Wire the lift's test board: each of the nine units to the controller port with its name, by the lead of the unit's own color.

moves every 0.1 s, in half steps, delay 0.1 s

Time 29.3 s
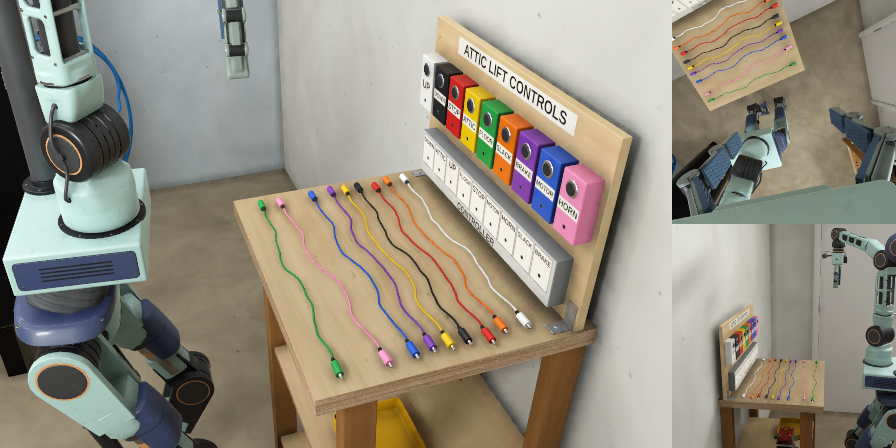C534 R467580468499600500520500402138e396541510

hold
B498498502
B495492506
B490484512
B485476518
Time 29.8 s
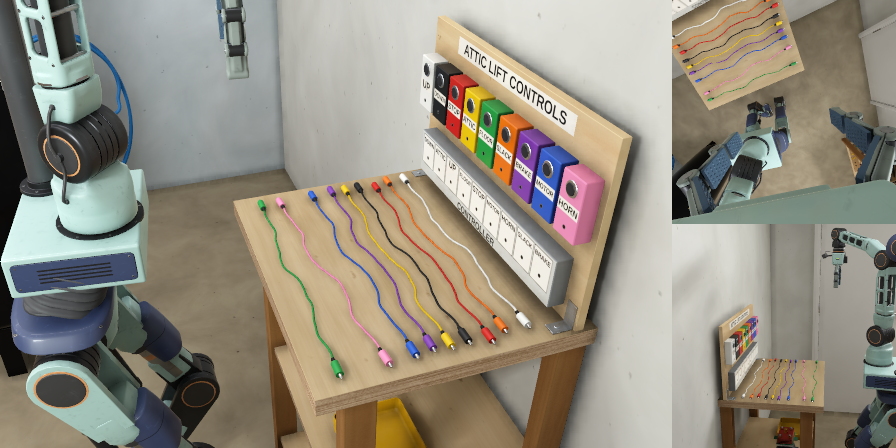C534 R467580467499600500521500402138e396541508

B481471522
B480468524
B480469524
B482472522
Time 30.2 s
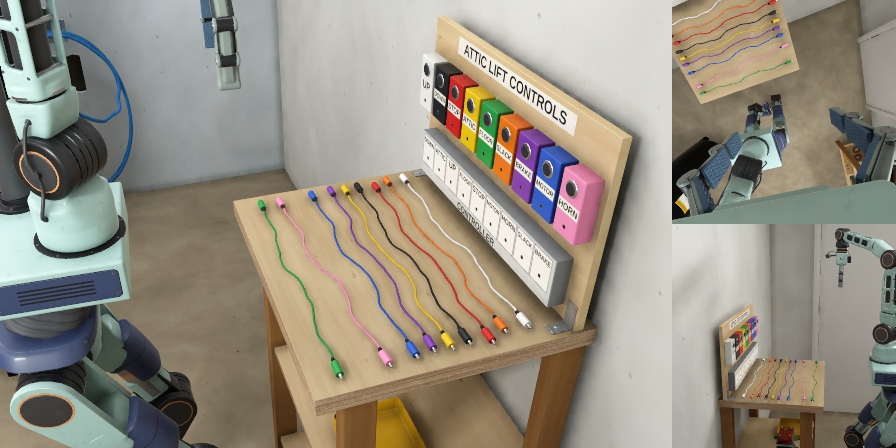C534 R464580458499600500528500404138e391541496

B486477518
B490483513
B494491507
hold
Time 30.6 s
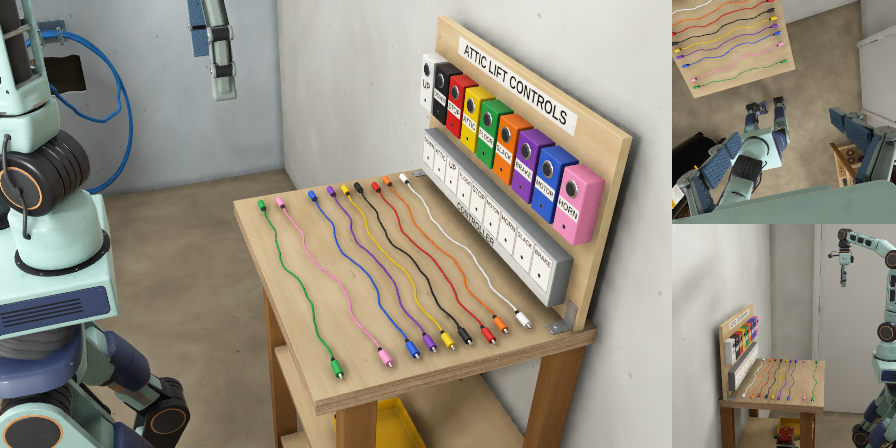C534 R463580451499600500532500405138e388541484

hold
hold
hold
hold
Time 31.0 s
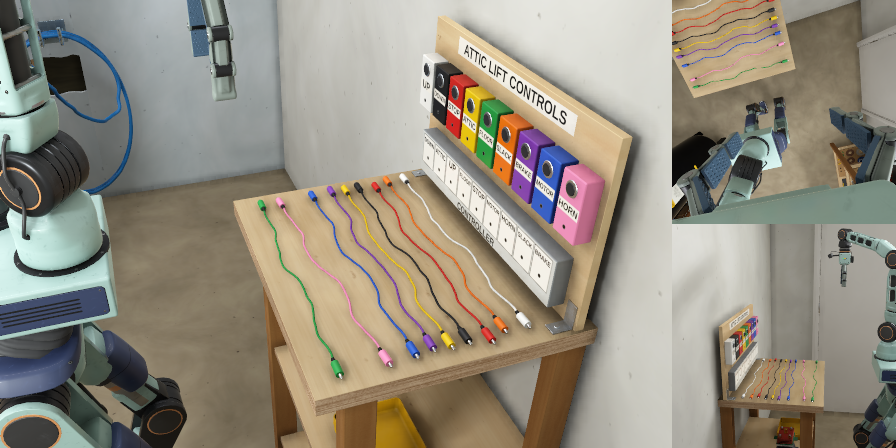C534 R463580451499600500532500405138e387541484

hold
R500502500
R500510500e500510500
R500522500e500524500
R500536500e500536500
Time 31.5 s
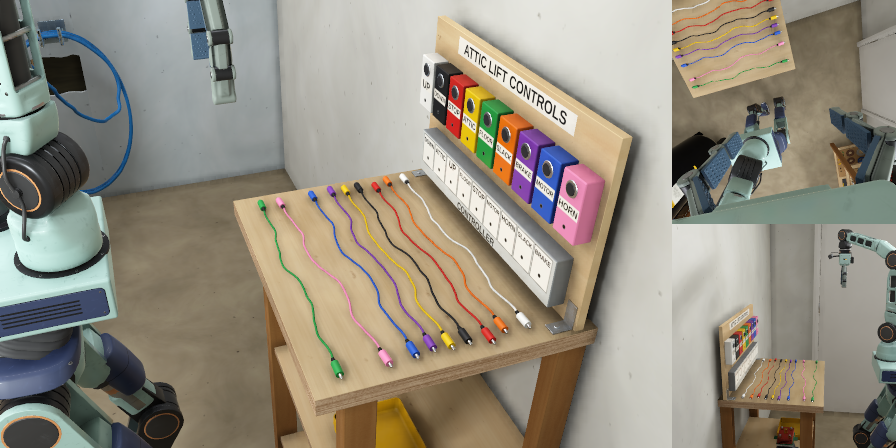C534 R463582451499600500532500405138e387542484

R500548500e497540501
R500552500e497542501
R500546500e497542501
R500540500e500542500
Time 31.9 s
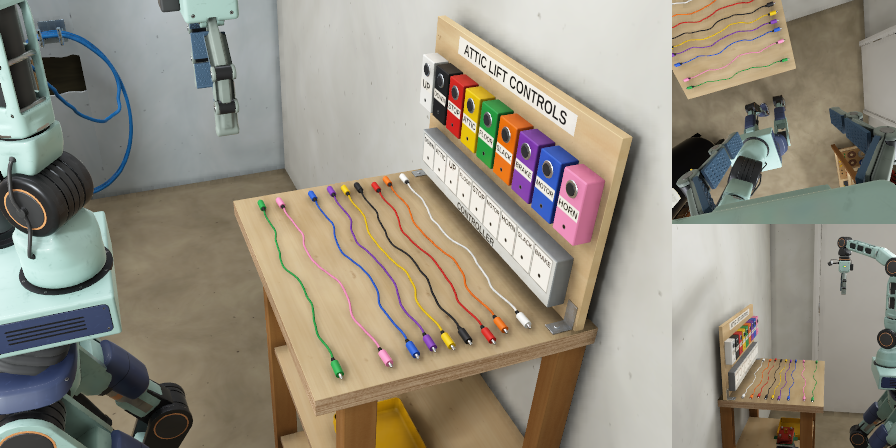C534 R463592451499600500532500405138e387550484

R500540500e500542500
R500540500e500542500
R500538500e500540500
R500538500e500540500
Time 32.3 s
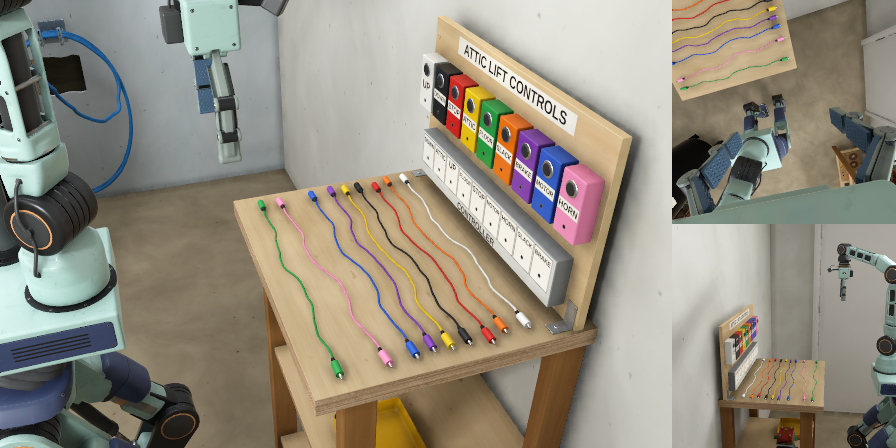C534 R463601451499600500532500405138e387559484

R500540500e500540500
R500532500e503540499
R500518500e506532499
hold
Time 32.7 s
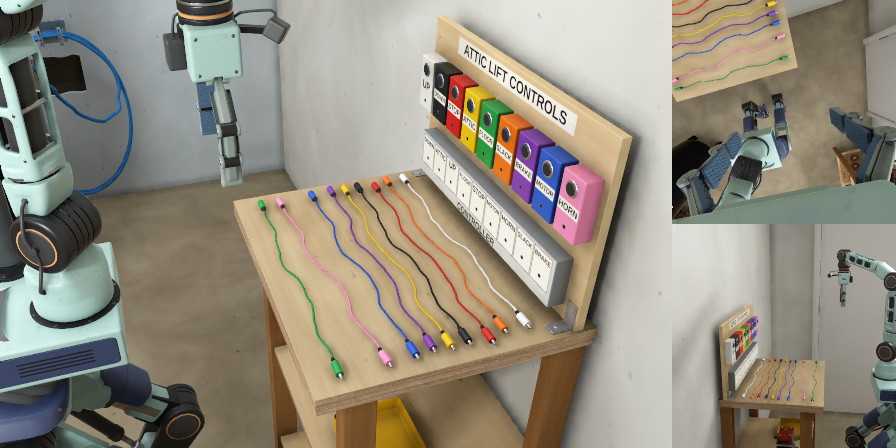C534 R463608451499600500532500405138e387568484

hold
hold
hold
hold
R522506524501500498500
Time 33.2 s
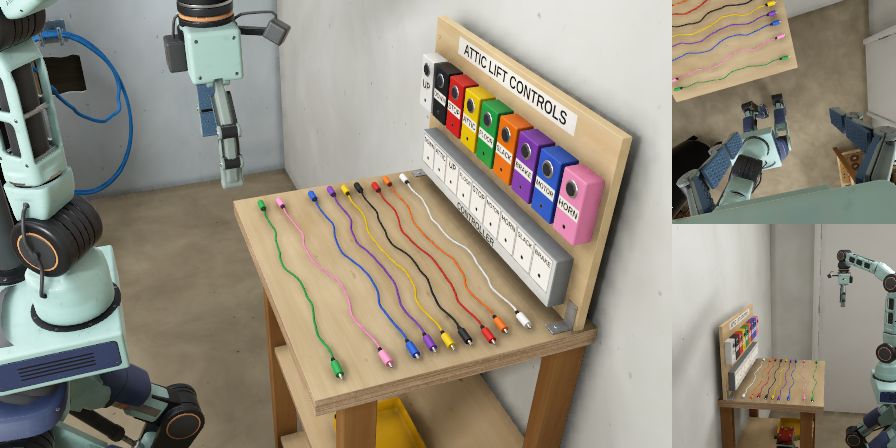C534 R463608451499600500532500405138e387570484

R547512549502500494500
R565516569504500486500
R568518575509500479500
R570516576509500475500
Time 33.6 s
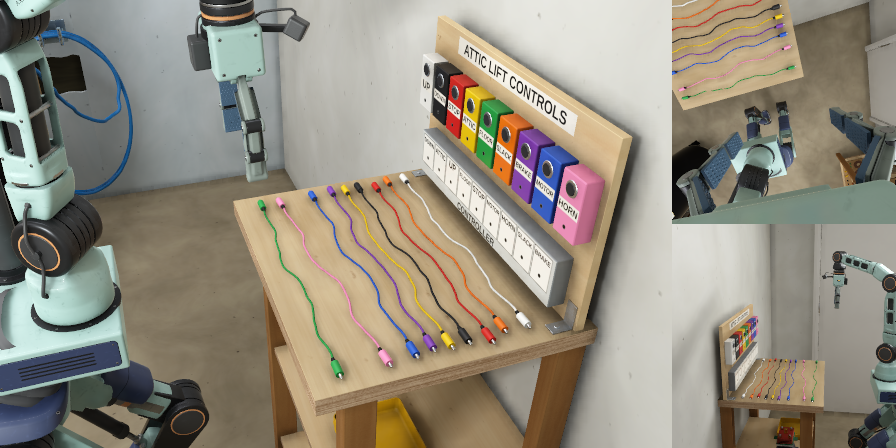C534 R472611460504600502532500405138e389570484

R573518578507500474500
R573518578509500475500
R573518578510500473500
R575518580510500473500
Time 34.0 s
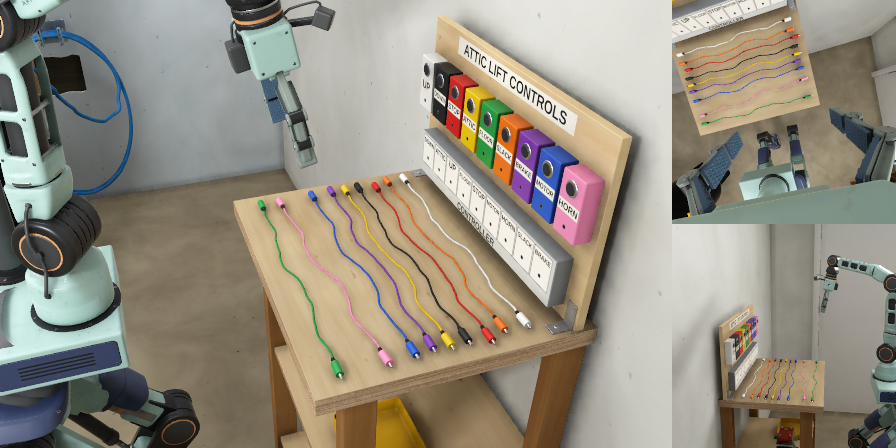C534 R487615477521597507532500405138e388570485

R575518580509500472500
R574518577509500472500
R573518578510500473500
R572518576510500473500
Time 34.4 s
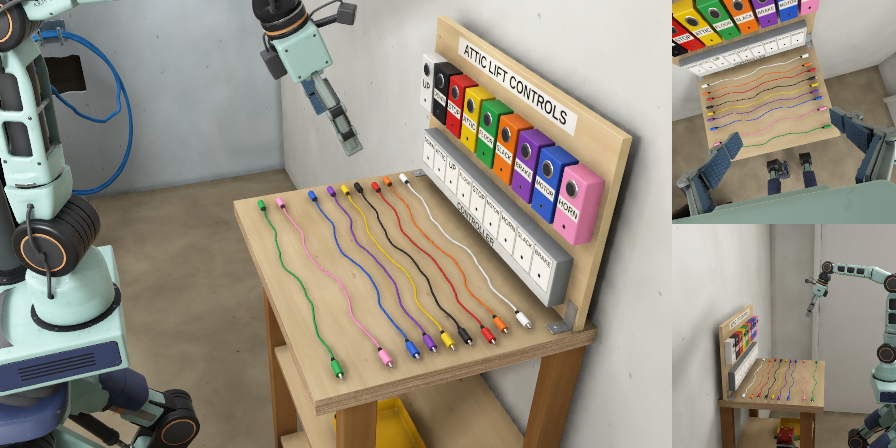C534 R503619494539591513532500405138e388570485

R573520578510500473500
R572518576509500472500
R574518577509498472500
R574520577510498473500
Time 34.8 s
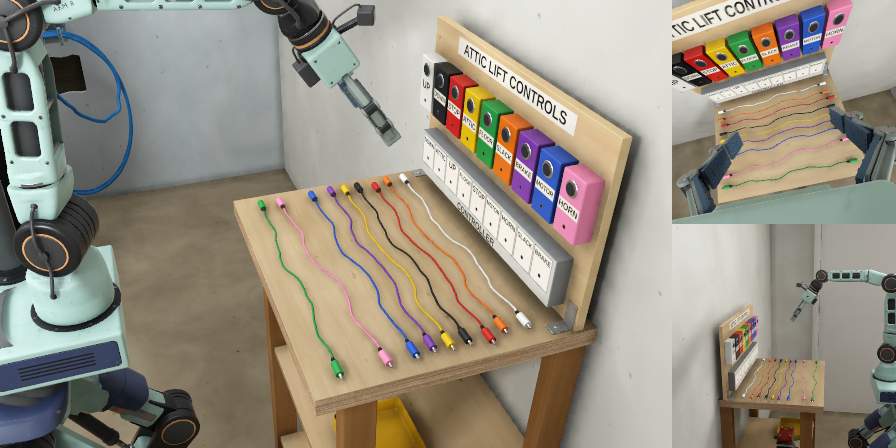C534 R518623511555581519532500405138e392570486

R572520576509500475500
R569518571508500477500
R562514566506500480500
R553512554503500488500
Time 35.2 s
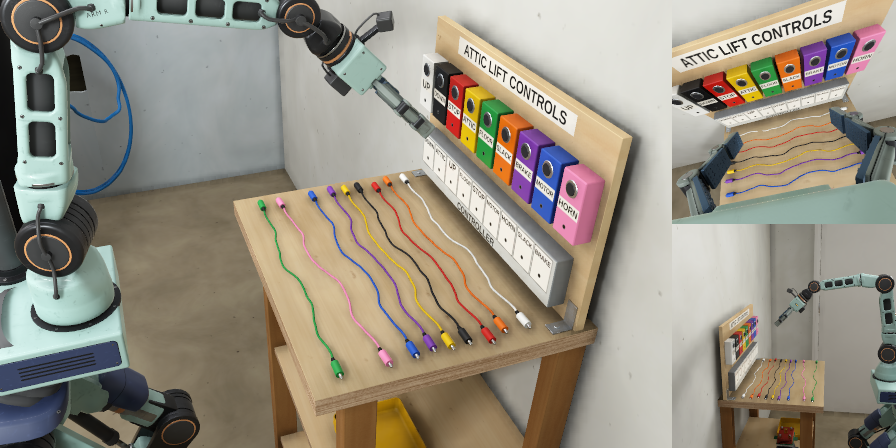C534 R534628527568570523532500405138e401571487

R543508544502500494500
R531506530
R519504519
R509502508
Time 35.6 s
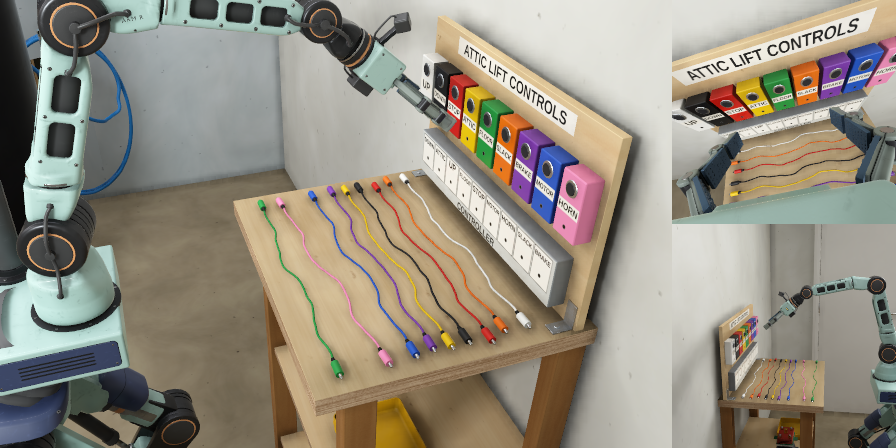C534 R543630537571566524532500405138e411573490

hold
hold
hold
hold
R490520522499490502460
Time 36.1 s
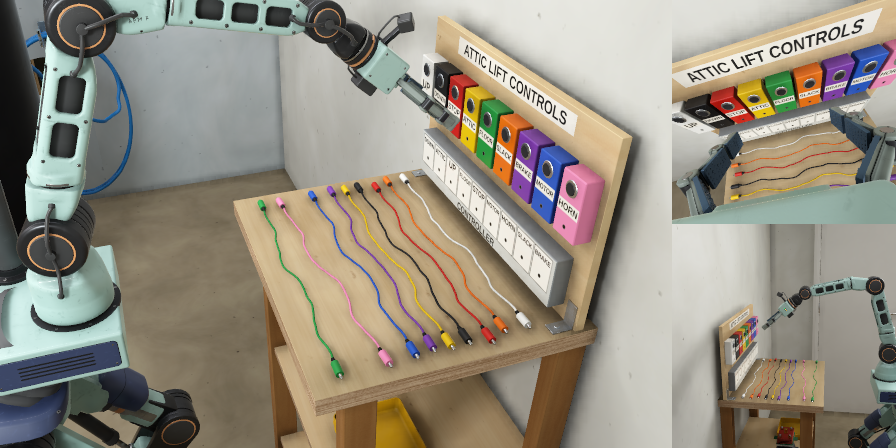C534 R544630538572565524532500405138e412573490

R481542547498478503460
R477556561497468505460
R475560565498464506460
R476562566498464506460
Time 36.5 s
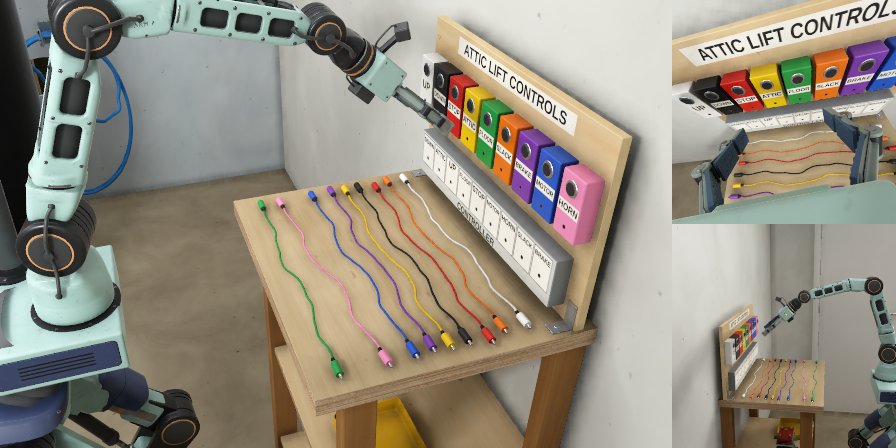C534 R541638547566567533546499411116e414574490

R477564569496462507460
R479564570494462506460e560524484
R480562568495462504460e565528485
R483564567497462505473
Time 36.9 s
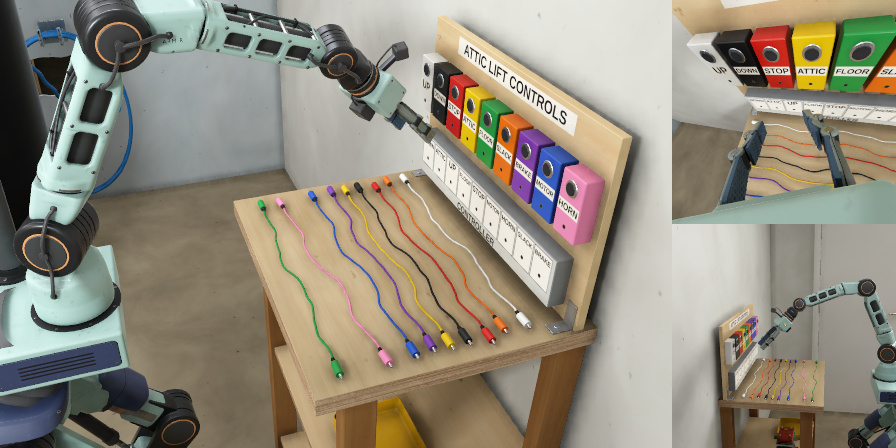C534 R536651561551571548568500427059e425578487

R486566570495462504500
R489568569495462504500
R490568567495462504500
R494570568493462503500
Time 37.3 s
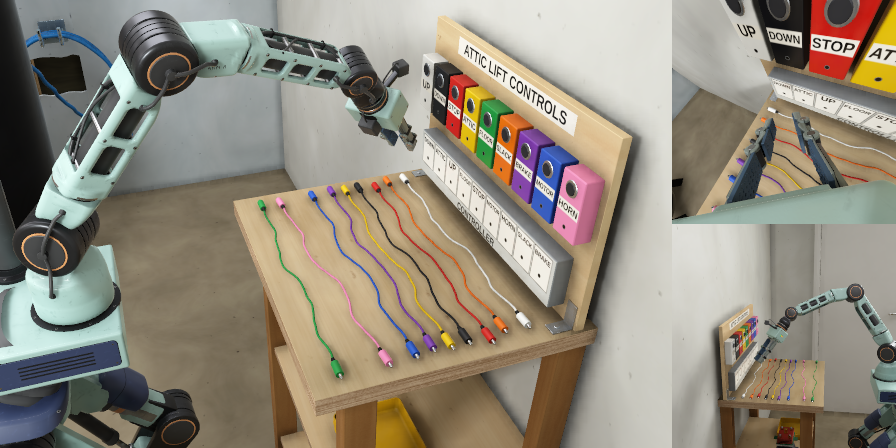C534 R532666576534575557586500450032e440587487

R500570567493464503500
R505570565494468501500
R511566557496474500500
R514558548497484501500
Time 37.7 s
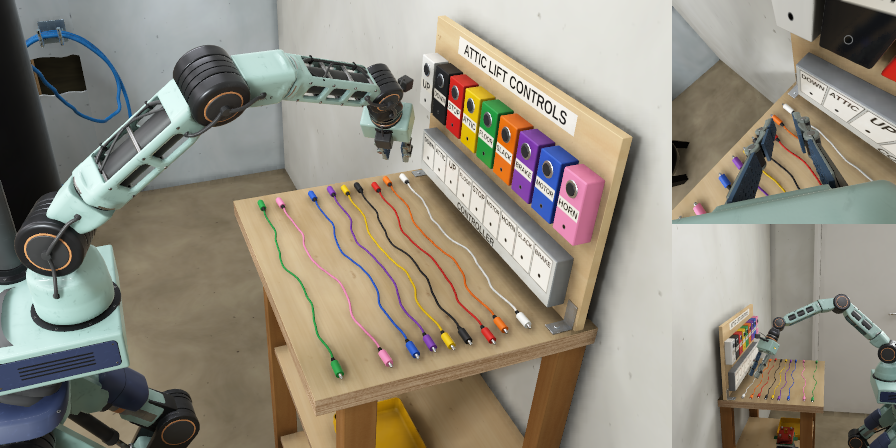C534 R532681591516578560597500475032e456602494

R517546537
R514532523
R511520512
R507510504
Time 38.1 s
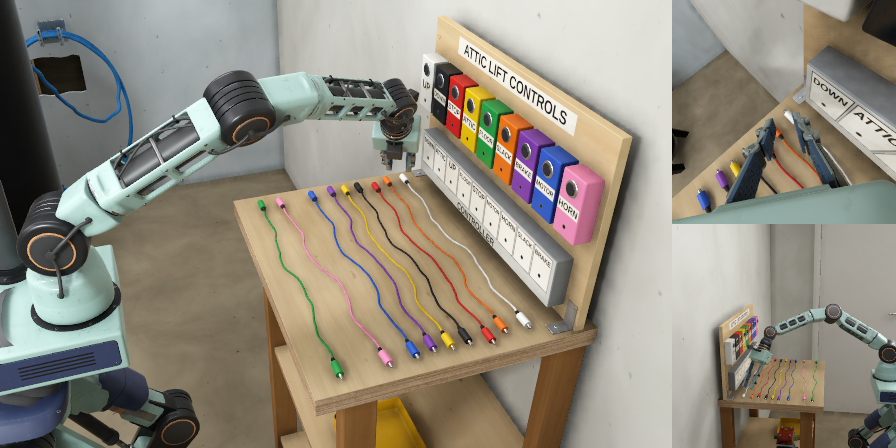C534 R535691599511579560598500482032e463613502

hold
hold
R500498500
hold
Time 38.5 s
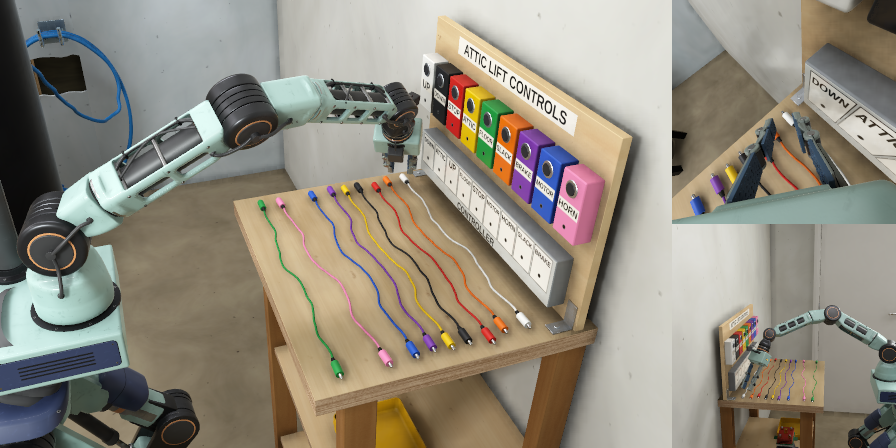C534 R536693600511579560598500482032e463614502

hold
R512504508500496500500
R522510514500492500500
R520518513502494501500
R508518505
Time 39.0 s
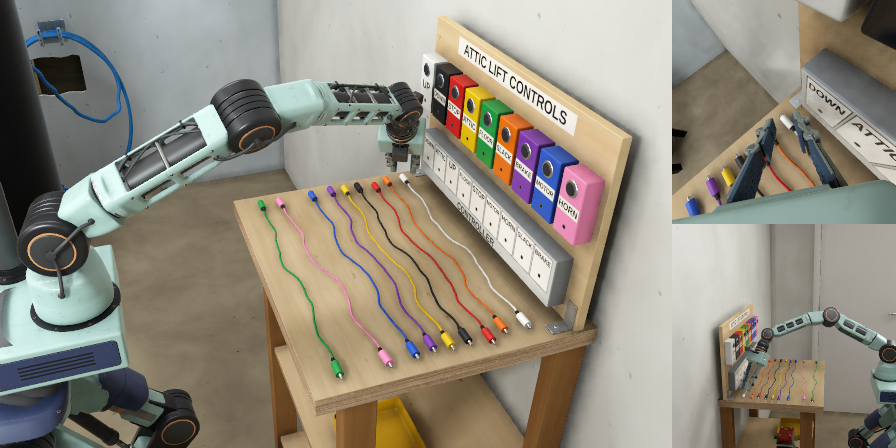C534 R538694601509579560599500485032e465619505

R503516502501498498500
R502518501
R500520500
R498518499
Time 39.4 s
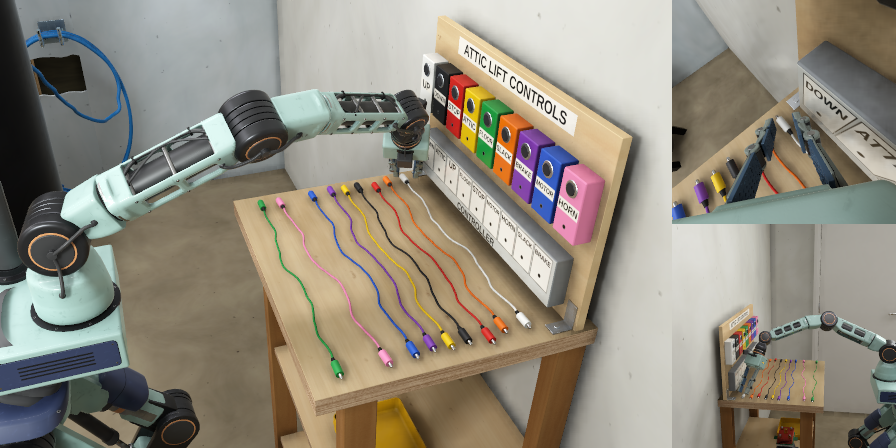C534 R539698602508579561599500486032e467623505

R501514498
R503512499
R500508500
hold
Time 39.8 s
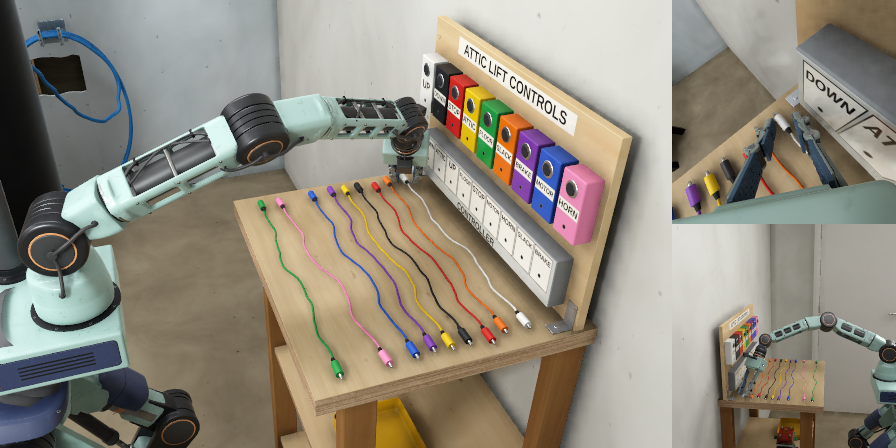C534 R539701602508579561599500486032e467624505

hold
R500502500
hold
hold
R500502500500500500469
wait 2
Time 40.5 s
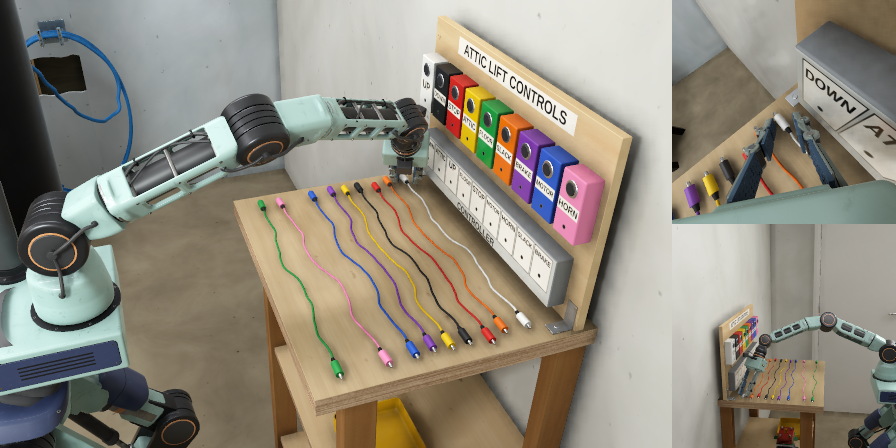C534 R539701602508579561599500486032e467624505

hold
hold
hold
R496488495500502500500
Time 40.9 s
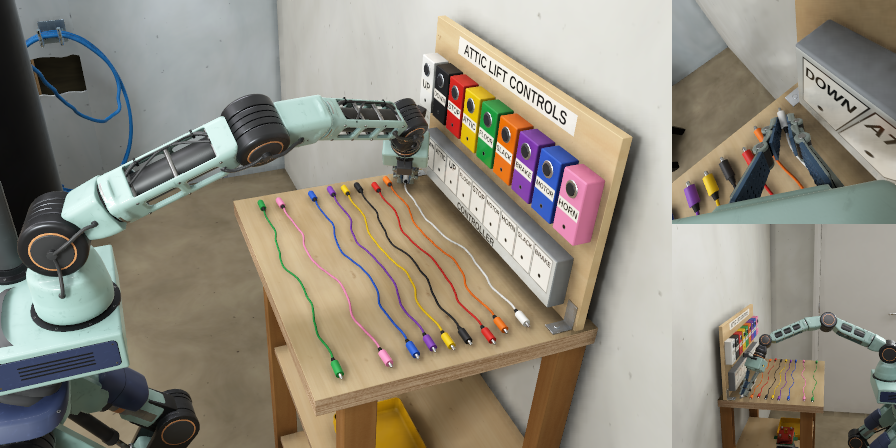C534 R539701602508579561599500486013e467624505

R488468482500504500500
R478442471500510500500
R470424462500522500500
R468418458499530502500
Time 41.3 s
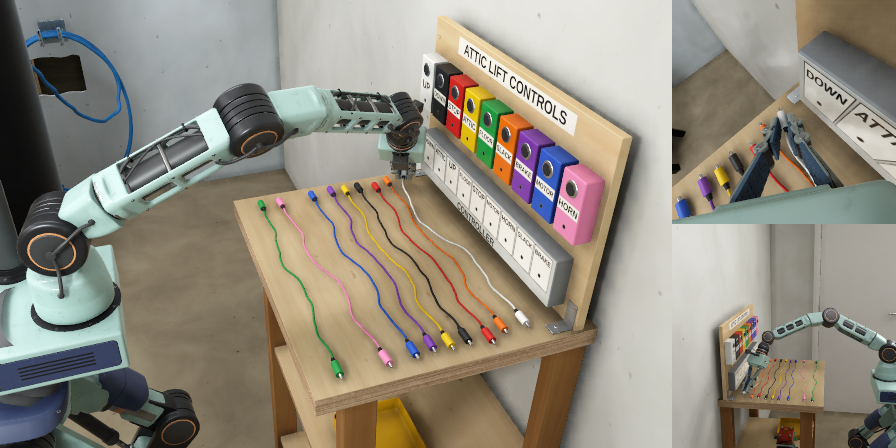C534 R537695599511578561598500482013e464616501

R469422456499534502500
R471428457499536502500
R472428455499538502500
R472426455500538500500
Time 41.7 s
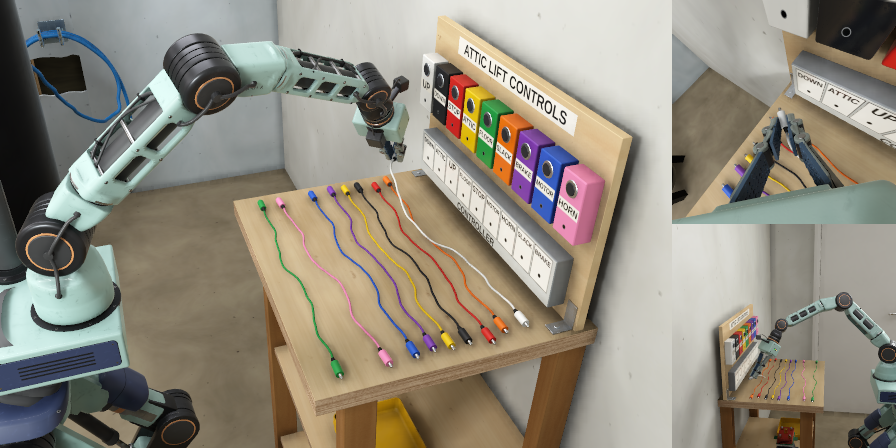C534 R530678589526578556591500458013e448594496

R473428454500538500500
R477432447499536502500
R483436441499536502500
R494458436499538502500
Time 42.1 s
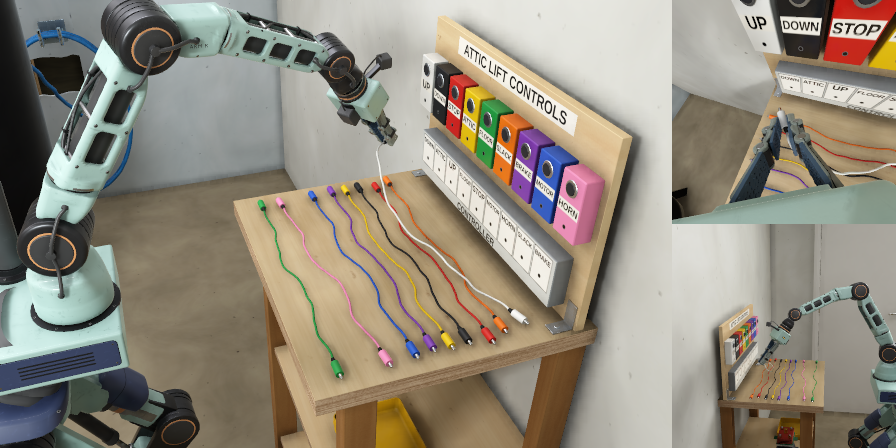C534 R525662578541578547575500434013e428580496

R506492432497538501500
R514532442497538501500
R512564460500538500500
R505580477500536500500
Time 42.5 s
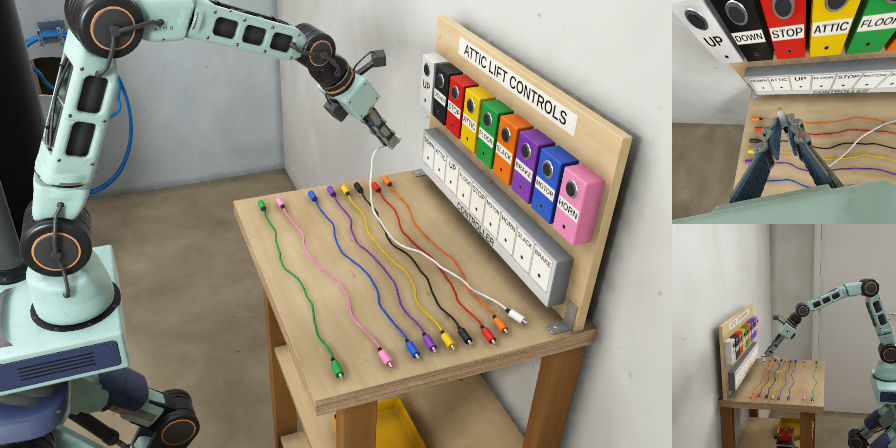C534 R525660564552579533554500416013e418576497

R500588488500532500500
R497582493500522500500
R497568498
R498552499
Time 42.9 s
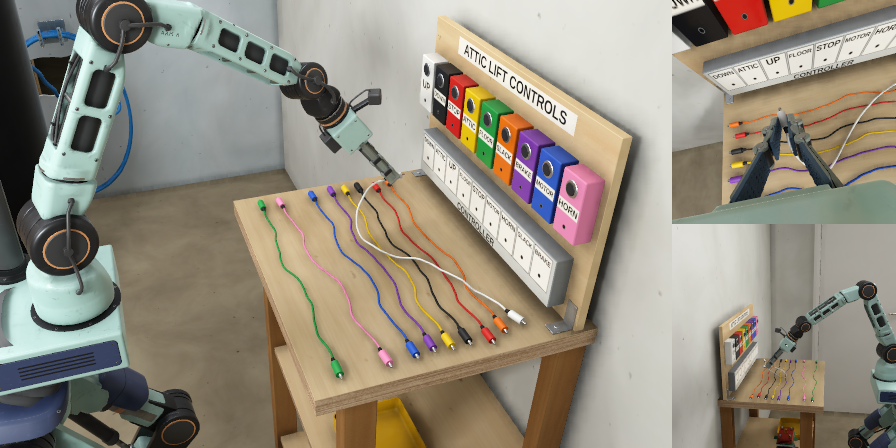C534 R526677561558579521534500406013e419578507

R498538499
R498522499
hold
hold
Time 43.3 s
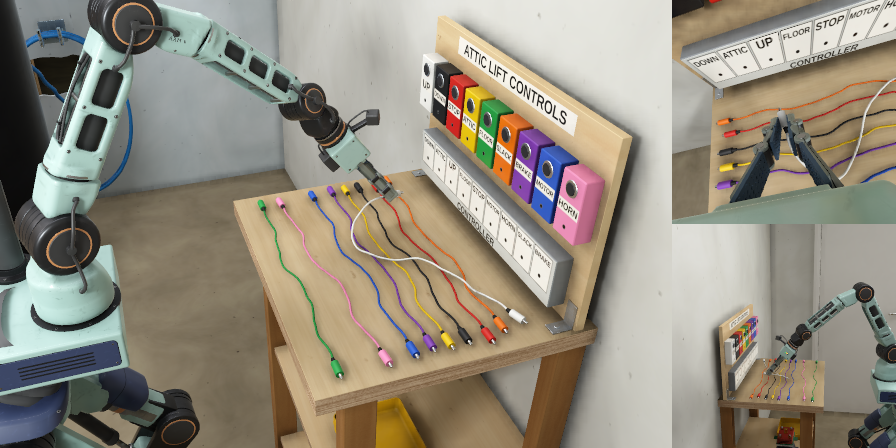C534 R525686561558579520533500406013e421580511

hold
hold
R500500500
hold
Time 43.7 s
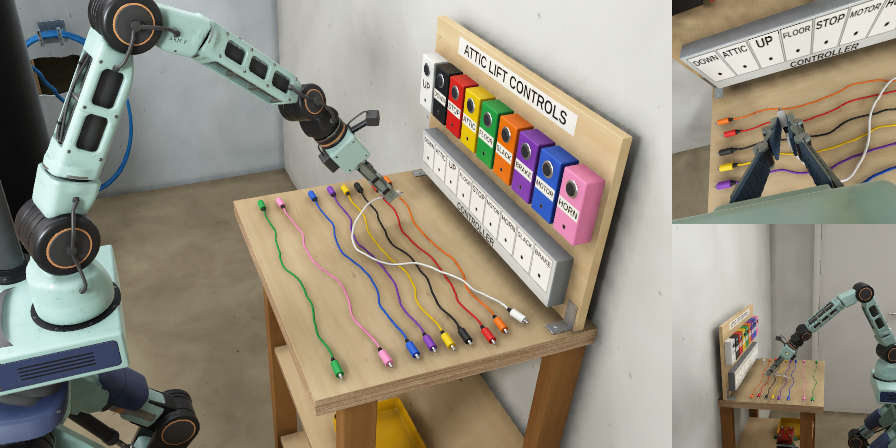C534 R525686561558579520533500406013e421580511

hold
R522498507500504500500
R547494516500506500500
R567494522499506502500
R575492525500508500500
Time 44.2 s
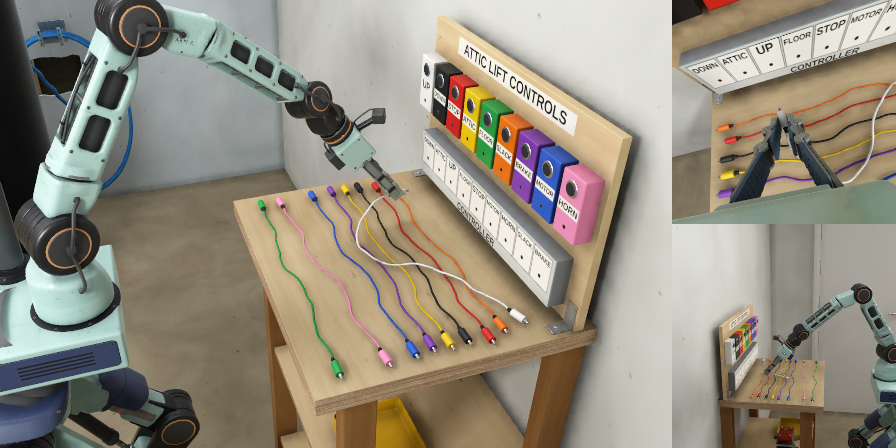C534 R530685562558579519531500405013e424582512

R570494524501508498500
R560496522499506497500
R547496516501504498500
R534498510501504498500
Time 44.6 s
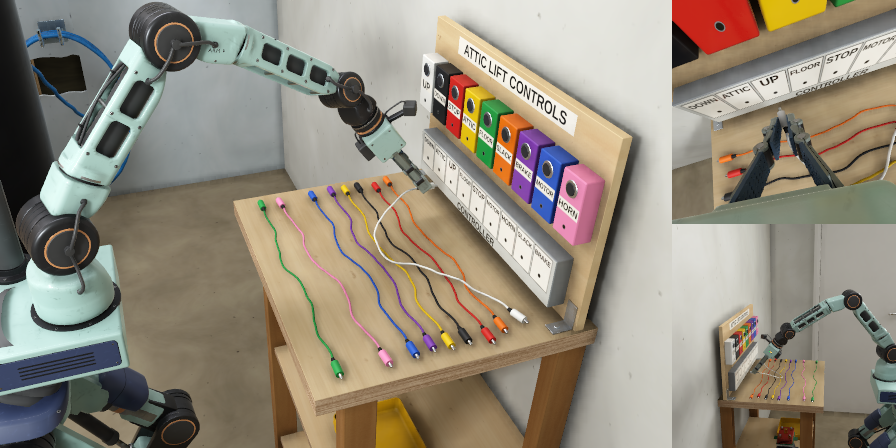C534 R545684567559579515526499403013e434590517

R522500507
R513500506
R509500504
R509500504500498500500
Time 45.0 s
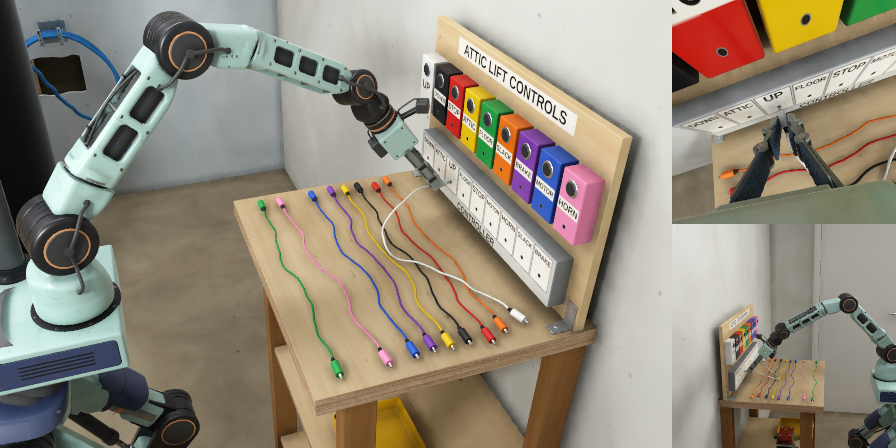C534 R550684569560579514524500403013e438594519

R511498502500494500500
R512500503501490498500
R514500504502488497500
R517500506500490496500
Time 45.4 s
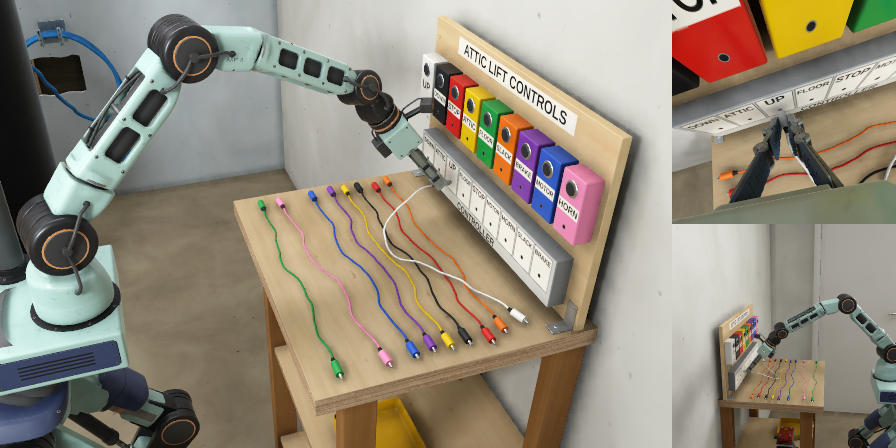C534 R552684570559579517528499404013e440595518

R525500509502494494500
R528500511
R527500510503498495500
hold
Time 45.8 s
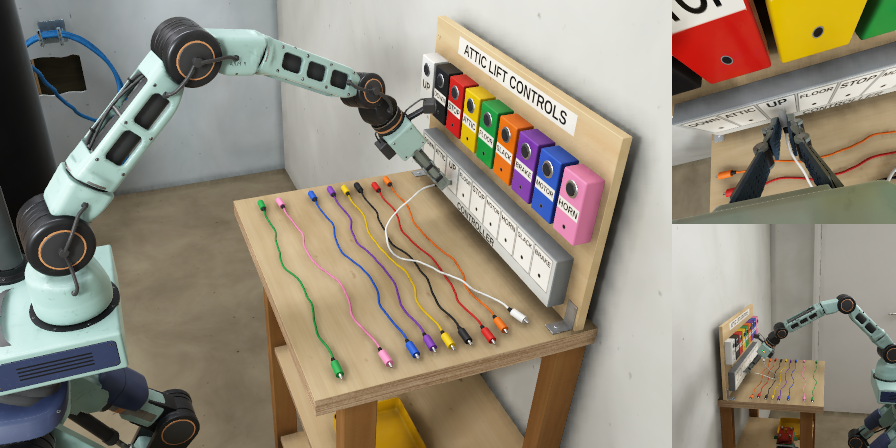C534 R553684570558579519532499405013e442596516

hold
hold
R509500504502500497500
R500498500500500500500
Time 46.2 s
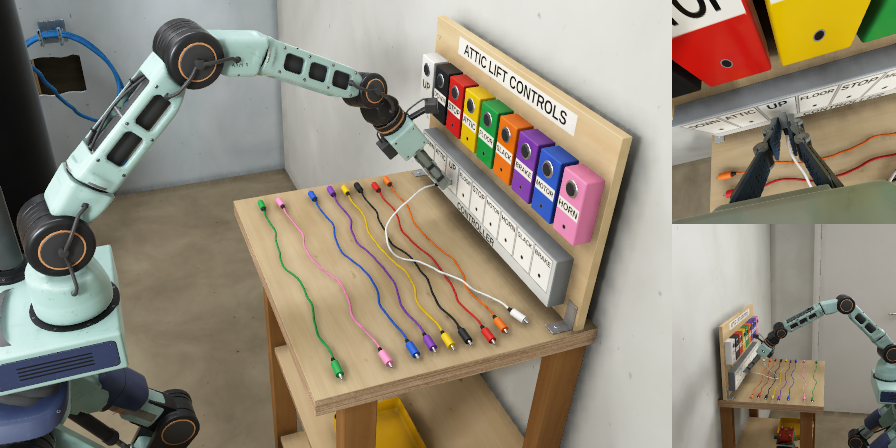C534 R554684570558579519533499405013e443596516

R497498501
hold
R498498499
hold
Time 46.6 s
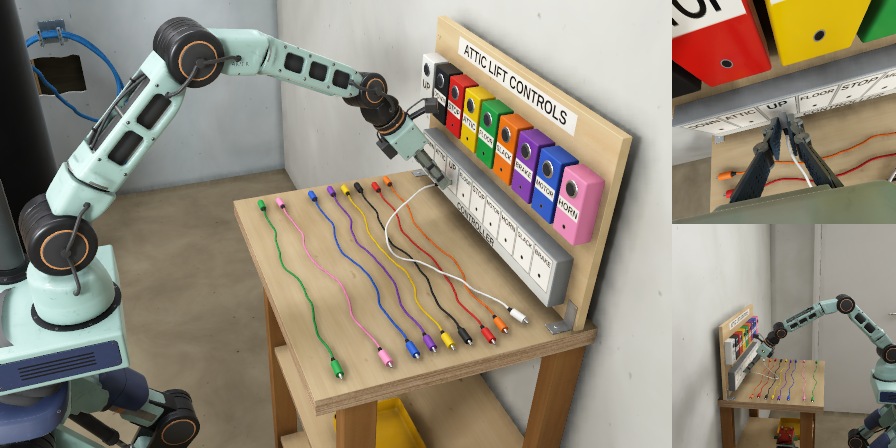C534 R554684570558579519533499405013e442595516

hold
R497498501500500500512
hold
hold
hold
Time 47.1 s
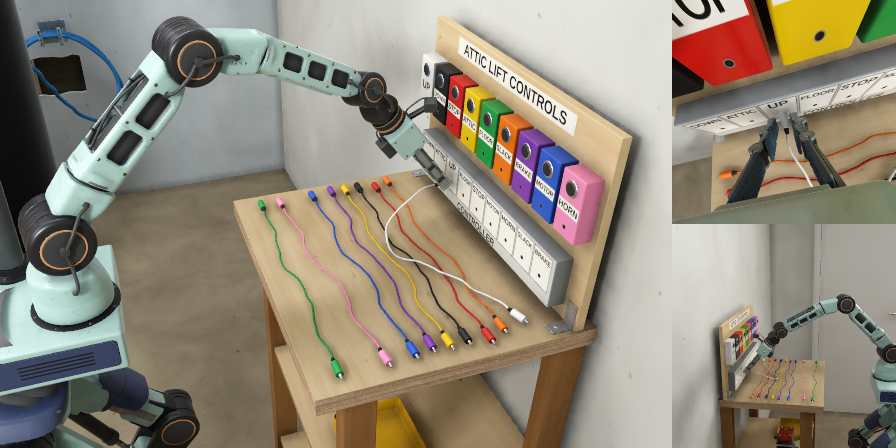C534 R553684570559579520533499405025e442595516

R487492494500496500500
R465474487500492500500
R453464484500484500500
R458468487499472502500
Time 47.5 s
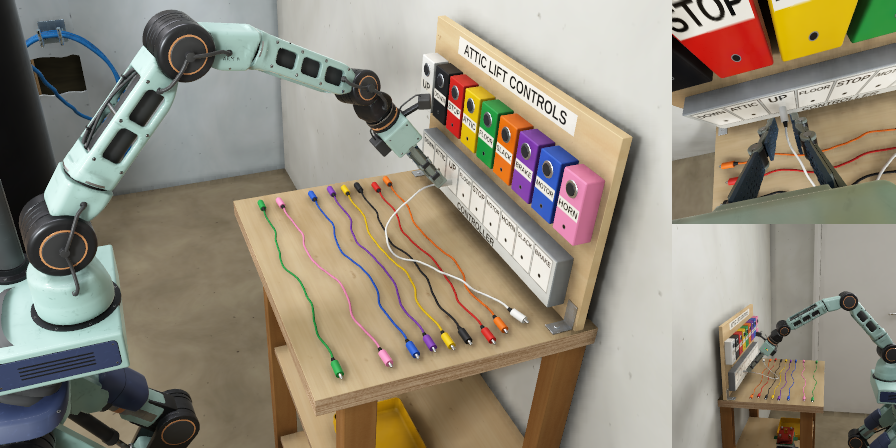C534 R549680569558579522537499407025e439592513

R466474490499464502500
R469476492501462503500
R469478497502462501500
R468480498500462500500
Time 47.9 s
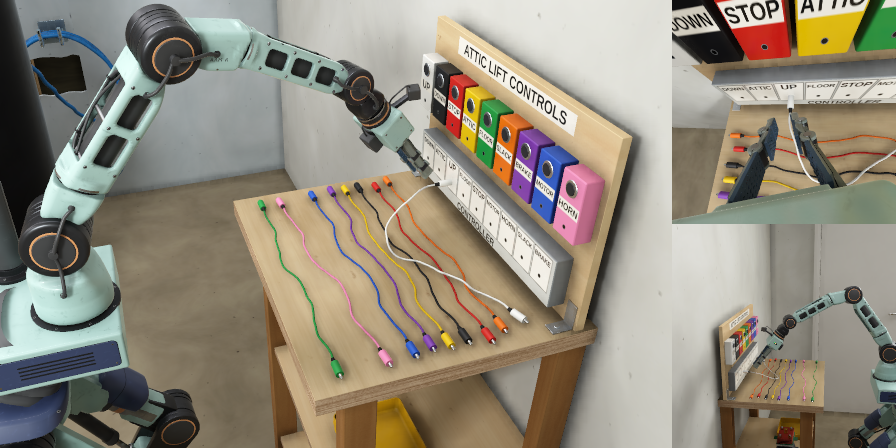C534 R541675567550579536559500419025e437586499

R467482503500462500500
R467484510500464500500
R470488514499464502500
R471492519501462503500
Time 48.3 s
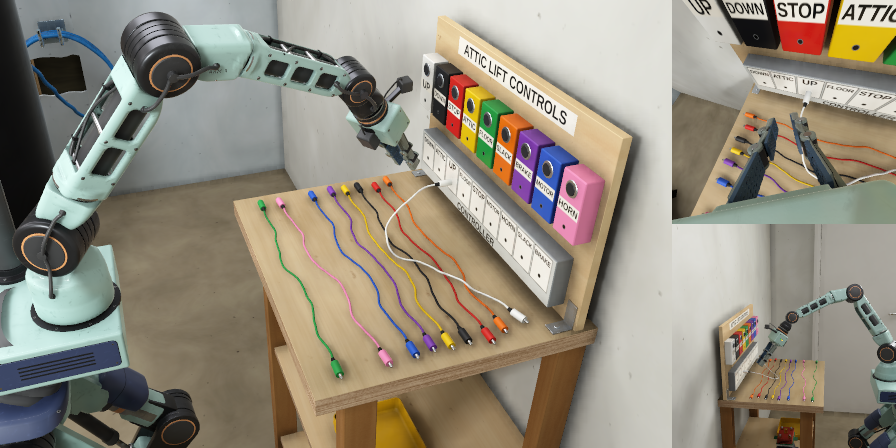C534 R534671568538579548579499438025e439586487

R475498524502462501500
R480502530500462500500
R483508534500462500500
R487512532502464501500
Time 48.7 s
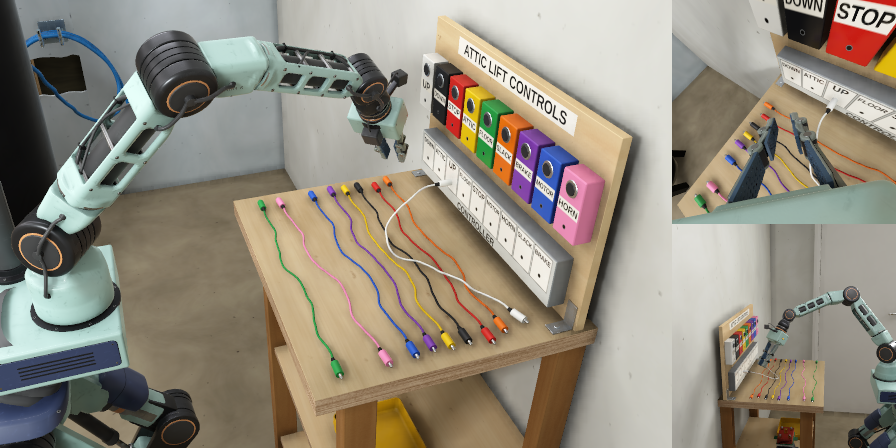C534 R528670574523579557593499463025e445591481

R489516531502464501500
R490518534500464500500
R492524535500464500500
R493528529500464500500
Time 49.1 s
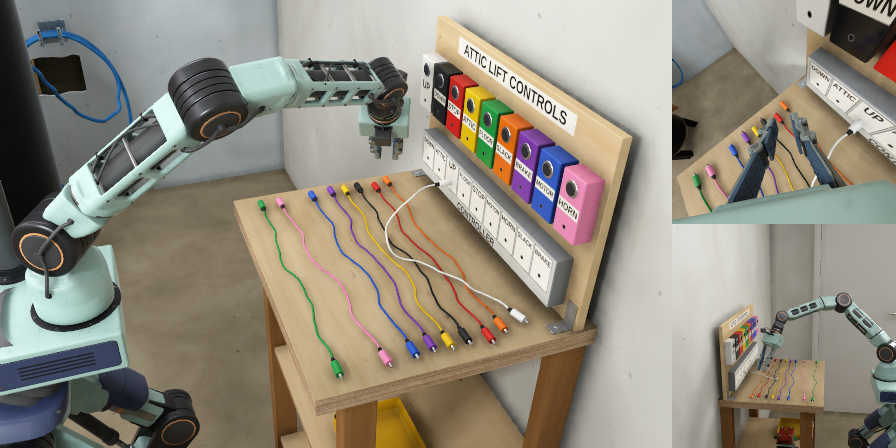C534 R526674581506579561599500490025e455600481

R494530527500464500500
R495532523500464500500
R496534521500464500500
R498534518500468500500
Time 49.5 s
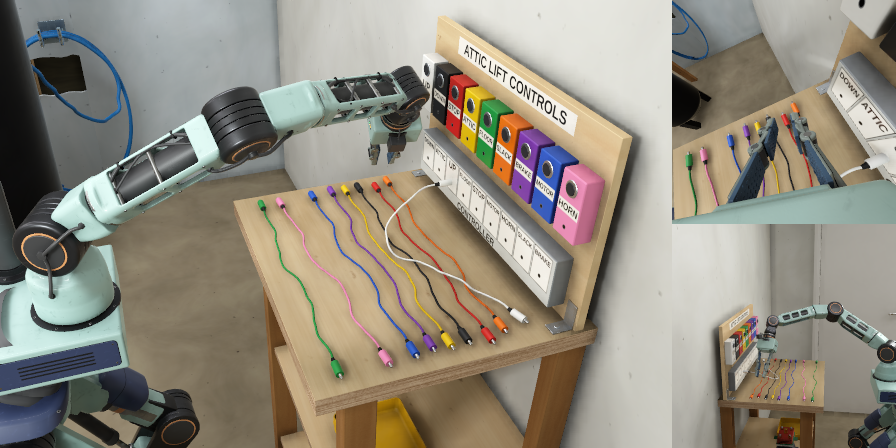C534 R525680586489579560598500518025e464613487

R497538515500474500500
R497544515502484501500
R497544512
R500534507
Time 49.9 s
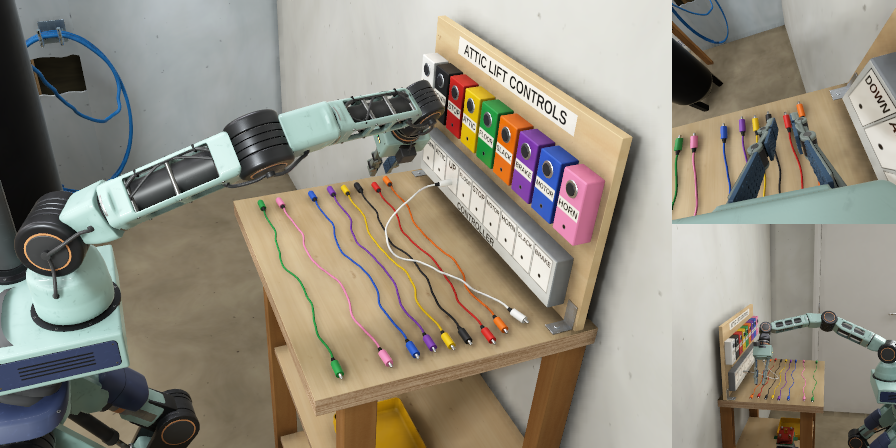C534 R524689590478578558594501534025e470625495

R501518503
hold
hold
R500500500
hold
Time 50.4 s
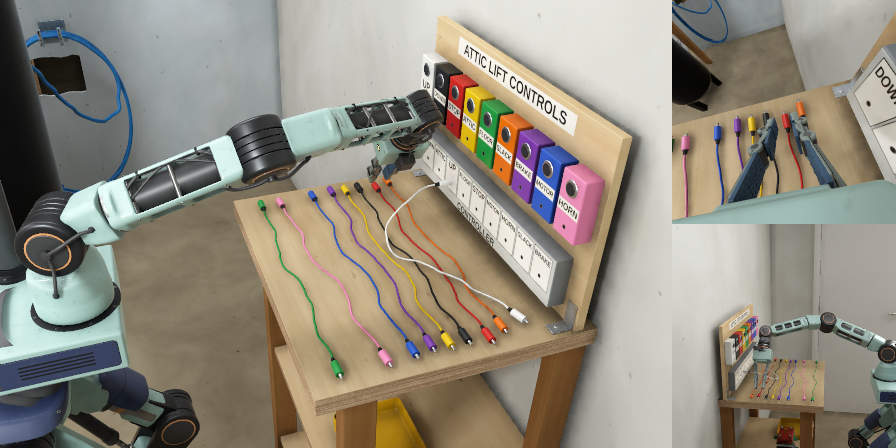C534 R524693590479578558594501533025e471627495

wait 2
R498508506498498499500
R497516512
R496518509
R499514502
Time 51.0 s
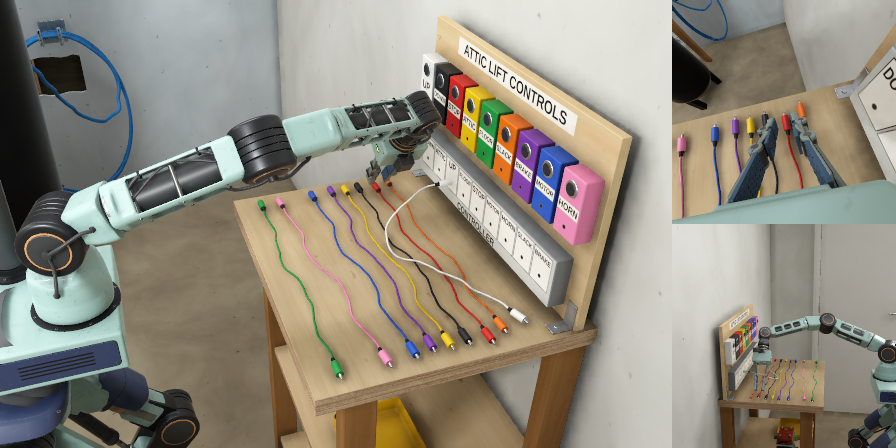C534 R523695592479579557594500534025e471628497

R500514500
R500518500
R500520500
R500518500
